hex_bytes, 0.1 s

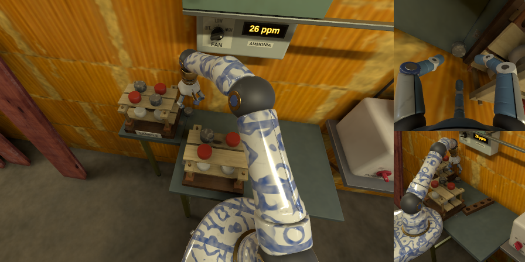R -39 623 615, -6 97 22, -98 -10 16, 66, tips 0 -41 147, 36 21 147, -36 21 146. Base. Head 18 55. Camera 1556, 0 82 57, 100 0 0

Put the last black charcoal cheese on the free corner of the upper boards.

7E78069007E780B7AF87A800800800800800800800800800800800800800800
